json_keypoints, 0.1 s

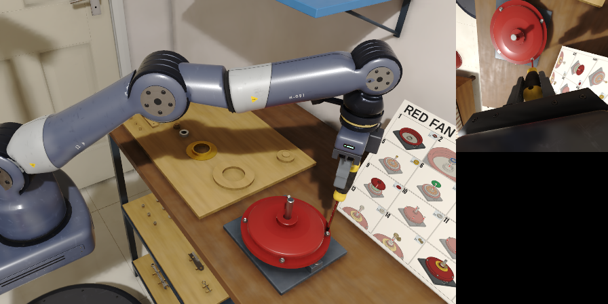R 569 -403 217, 0 1 -100, 87 49 0, 31. Base. Camera 52 -738 715, 46 63 -62, 82 -57 3
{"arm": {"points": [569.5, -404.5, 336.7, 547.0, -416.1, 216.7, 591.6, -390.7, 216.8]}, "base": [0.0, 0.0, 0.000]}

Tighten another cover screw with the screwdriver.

{"arm": {"points": [568.8, -403.7, 330.8, 551.5, -415.1, 210.8, 586.3, -392.0, 210.8]}, "base": [0.0, -0.2, 0.000]}
